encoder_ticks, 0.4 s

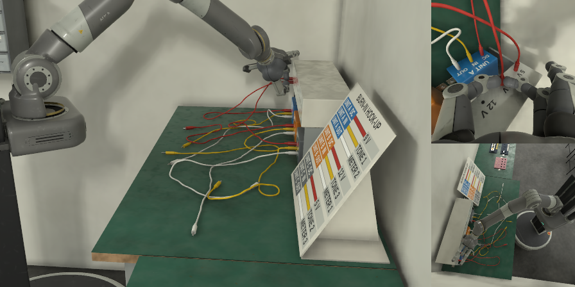R joints 4 45 -2 82 75 29 -126, 900 37 147, 73 34 -59, 37 53 76, 3, tips 0 -16 159, 30 95 177, 0 11 161, -30 106 171. Torso joints 677. Base. Camera -120 -1391 560, 43 83 -35, 89 -46 0
2093,2555,2028,2978,2903,2376,618,3,0,-16,159,30,95,177,0,11,161,-30,106,171,677,0,0,2048

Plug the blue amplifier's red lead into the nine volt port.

2093,2555,2028,2978,2903,2376,619,15,0,-21,159,30,102,173,0,18,161,-30,111,168,677,0,0,2048
